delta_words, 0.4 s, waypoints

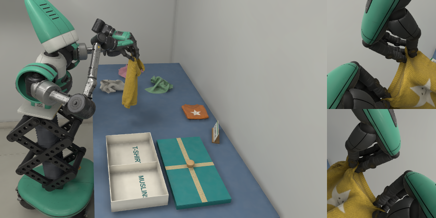R -115 571 1426, 56 82 9, 57 -46 68, 0, tips 15 38 124, 22 53 126, 4 52 127, -13 47 122, -28 49 110. L -131 572 1520, 54 83 15, -81 46 38, 0, tips 15 -40 123, 23 -51 126, 3 -49 126, -13 -47 121, -27 -49 109. Base. Camera 990, 4 52 85, 100 -7 0

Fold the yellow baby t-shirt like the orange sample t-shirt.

R up 1 tipaway 0t506540477i496475488m501485491r500501500 L up 1 away 1 tipaway 0t506462477i495526486m503513492r500499500l500500500 B500476500
